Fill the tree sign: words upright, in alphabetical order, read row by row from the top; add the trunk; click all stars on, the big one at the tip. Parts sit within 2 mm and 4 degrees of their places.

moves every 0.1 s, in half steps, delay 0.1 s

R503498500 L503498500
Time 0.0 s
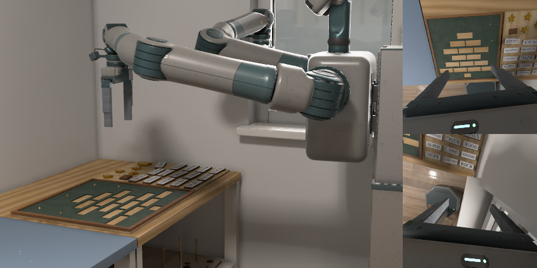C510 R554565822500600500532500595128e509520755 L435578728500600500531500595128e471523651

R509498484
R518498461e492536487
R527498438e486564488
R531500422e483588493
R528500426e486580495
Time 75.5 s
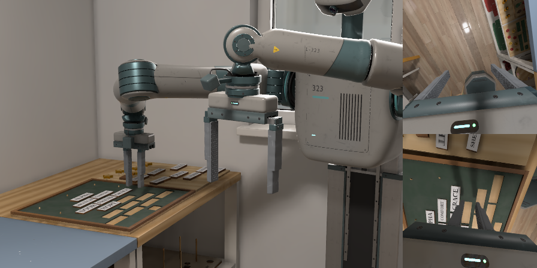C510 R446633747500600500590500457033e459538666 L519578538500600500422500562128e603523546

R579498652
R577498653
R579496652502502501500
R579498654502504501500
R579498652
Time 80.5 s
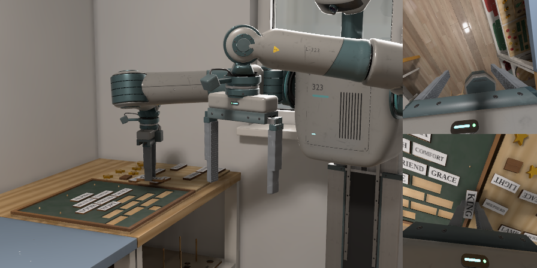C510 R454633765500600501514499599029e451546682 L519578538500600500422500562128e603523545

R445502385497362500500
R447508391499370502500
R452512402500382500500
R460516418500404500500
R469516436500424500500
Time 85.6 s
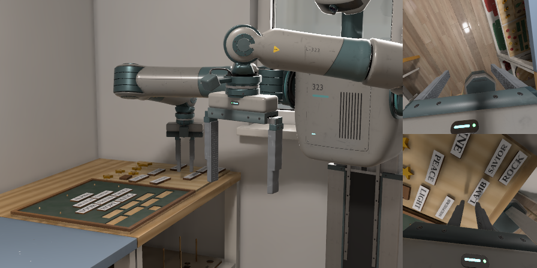C510 R486633798500600500599500485033e447544727 L519578539500600500422500562128e603523545

R526508533500542500500
R516506519500524500500
R509502509
hold
hold
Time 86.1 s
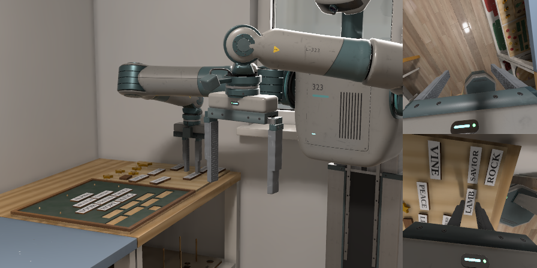C510 R491636805500600500590500456033e448545736 L519578538500600500422500562128e603523545

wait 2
R503506502500500500509
R503512502
R502518501
R502518501
R502516501
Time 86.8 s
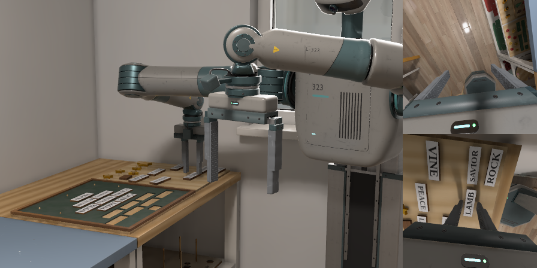C510 R491637805500600500590500455042e448545737 L519578538500600500422500562128e603523545

R502512501
hold
hold
hold
hold
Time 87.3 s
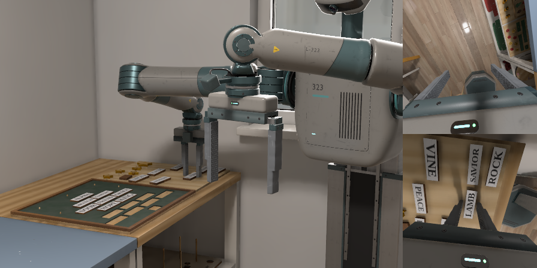C510 R491640805500600500590500456042e449545738 L519578538500600500422500562128e603523545

R503498500502502501482
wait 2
R503498500500500500500
R503492500
R503484500500500500493
R499474492
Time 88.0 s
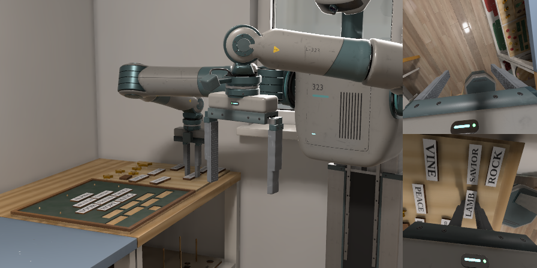C510 R491640805500600501589500455029e448545738 L519578538500600500422500562128e603523545

R490468476
R476468451499498502500
R462470422
R448476394e489482367
R437482372498498499500e496484340
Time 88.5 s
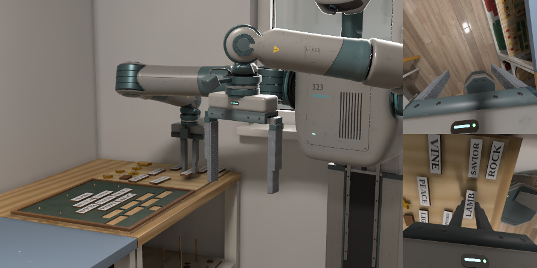C510 R488635799500600501589501455029e447543729 L519578538500600500422500562128e603523545

R431488360
R428494353498498499500
R426496352
R427498350499498502500
R426498349
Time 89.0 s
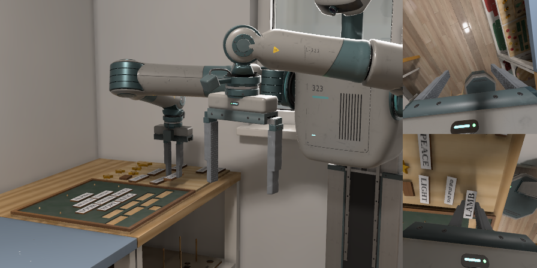C510 R474633773501600501590500456029e448539697 L519578538500600500422500562128e603523546

R426498349499498502500
R426498349
R426498349500498500500
R426498349
R426498349500496500500
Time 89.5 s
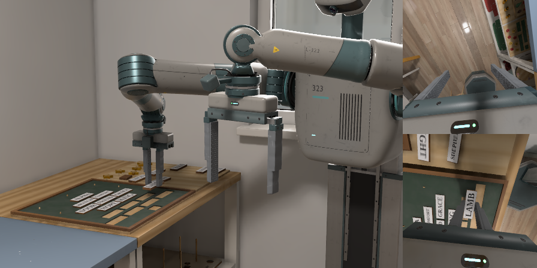C510 R459633744500600501590500457029e459534665 L519578538500600500422500562128e603523546

R425498351
R426500349
R428504356499498502500
R435508368
R446514386
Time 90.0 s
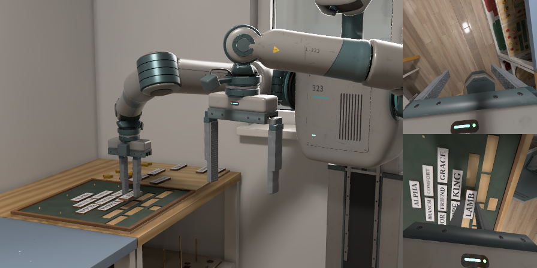C510 R443633715501600501591500459029e475532643 L519578538500600500422500562128e603523546

R457516408
R469516434
R480512456
R489508475
hold
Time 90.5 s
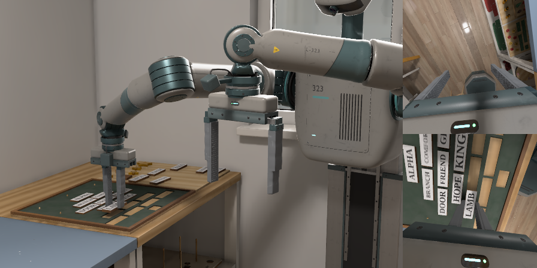C510 R434636697500600501591500459029e482535636 L519578538500600500422500562128e603523546

hold
hold
R502498501500498500500
hold
R502498501
hold
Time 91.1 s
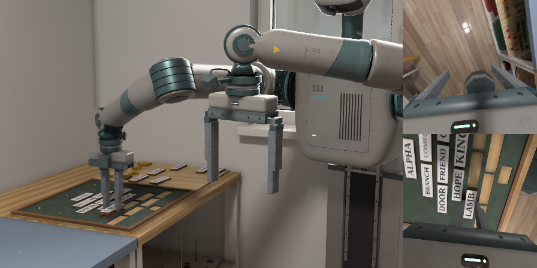C510 R433637695500600501592500460029e483535635 L519578538500600500422500562128e603523546

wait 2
R502502501
R503508502498502499500
R503512502
R503514502
R502512501e497506500
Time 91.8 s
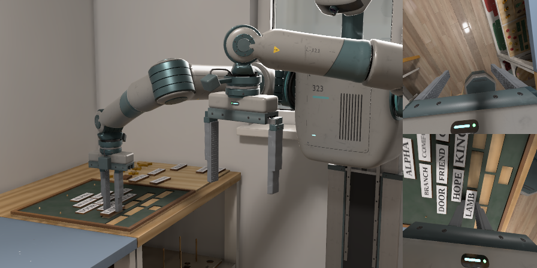C510 R434638695501600500591499459029e482536635 L519578538500600500422500562128e603523546

R502510501
R503506500
hold
hold
hold
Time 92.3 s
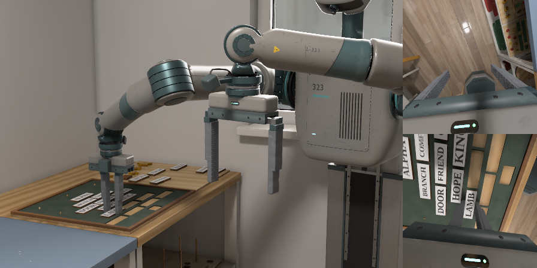C510 R434640696500600500591500459029e482537636 L519578538500600500422500562128e603523545

hold
R503500500500498500510
R503500500500498500504
R502494501
R502480501
R502468511
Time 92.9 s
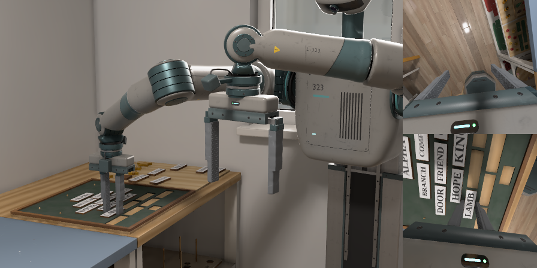C510 R434640695500600500591500459033e482537636 L519578538500600500422500562128e603523545

R505462528500502500500
R507466559
R510472593
R511480626500502500500
R513486651e420498588
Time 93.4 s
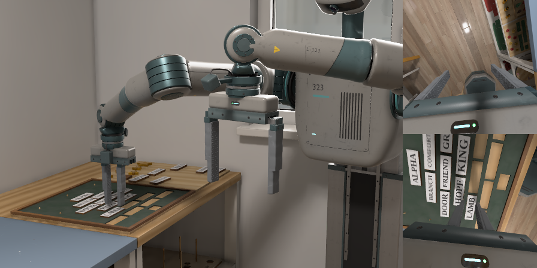C510 R434634702500600500591500459033e479533639 L519578538500600500422500562128e603523545

R517490666500504500500e413502605
R519494673e411502621
R520496676500504500500e416508629
R518496675
R517496676502504501500
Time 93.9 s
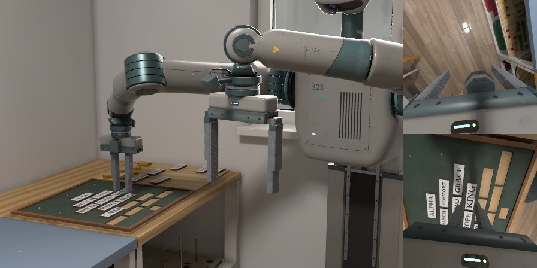C510 R437633733500600500590499457033e462533660 L519578538500600500422500562128e603523545

R517496676502504501500
R518498678
R520500676502504501500
R517502669
R516506656
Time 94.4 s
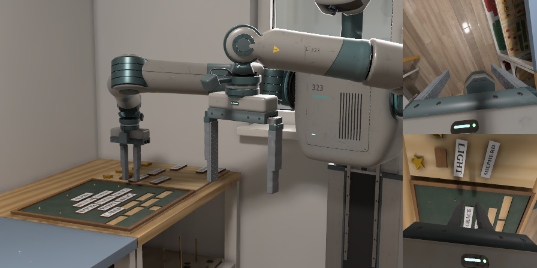C510 R440633771500600500589499455033e448537695 L519578538500600500422500562128e603523545

R515508634502502501500
R514510608
R510510579
R507508552
R504506530
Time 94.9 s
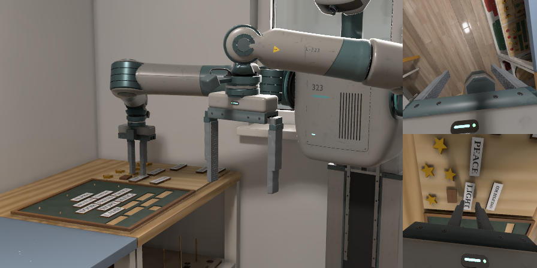C510 R443635794500600500589500454033e446541715 L519578539500600500422500562128e603523545

hold
hold
R503498502
hold
R503496502500502500500
hold
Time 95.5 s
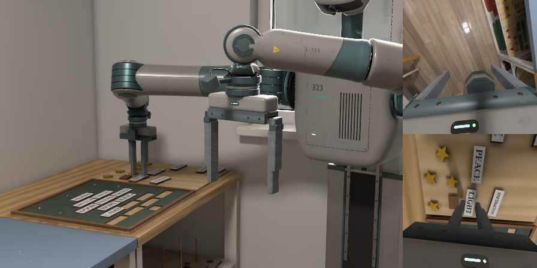C510 R443636797500600500589500454033e446542717 L519578538500600500422500562128e603523545

hold
R503498500
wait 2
R501504498500498500506
R501512498
R501516498499498502500
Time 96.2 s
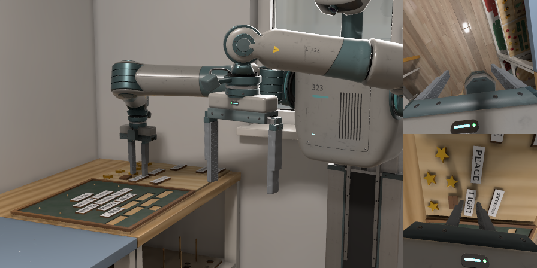C510 R443636797500600500589500453039e446542717 L519578538500600500422500562128e603523545

R503518500
R503514500
R503510500
hold
hold
